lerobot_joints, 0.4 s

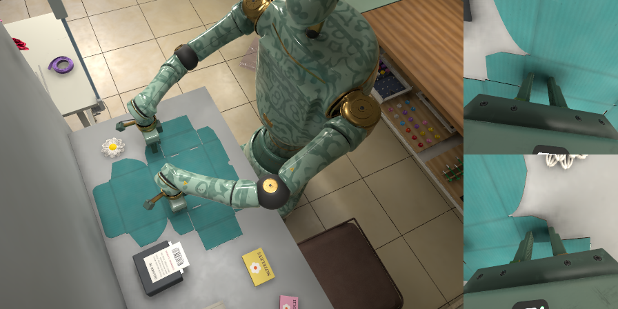R joints 58 18 -46 78 92 -123 89, 555 -136 25, 1 10 -99, -11 -99 -10, 32. L joints 87 14 -97 62 110 -90 70, 583 98 15, 1 1 -100, -10 -99 -1, 29. Torso joints 290. Base. Camera 688 478 1117, -30 -36 -88, -85 51 8
{"right_j1.pos": 58.1, "right_j2.pos": 18.2, "right_j3.pos": -46.4, "right_j4.pos": 78.3, "right_j5.pos": 92.1, "right_j6.pos": -123.5, "right_j7.pos": 88.7, "right_grip.pos": 29, "left_j1.pos": 86.9, "left_j2.pos": 14.0, "left_j3.pos": -97.4, "left_j4.pos": 61.9, "left_j5.pos": 109.9, "left_j6.pos": -89.7, "left_j7.pos": 70.1, "left_grip.pos": 27, "t1.pos": 289.7, "forward.pos": 0.0, "left.pos": 0.0, "turn_left.pos": 0.0}

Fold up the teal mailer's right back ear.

{"right_j1.pos": 62.4, "right_j2.pos": 16.4, "right_j3.pos": -47.8, "right_j4.pos": 78.7, "right_j5.pos": 97.5, "right_j6.pos": -127.4, "right_j7.pos": 94.5, "right_grip.pos": 27, "left_j1.pos": 86.2, "left_j2.pos": 13.5, "left_j3.pos": -97.7, "left_j4.pos": 60.9, "left_j5.pos": 109.3, "left_j6.pos": -89.2, "left_j7.pos": 69.5, "left_grip.pos": 28, "t1.pos": 289.2, "forward.pos": 0.2, "left.pos": 0.1, "turn_left.pos": 0.0}
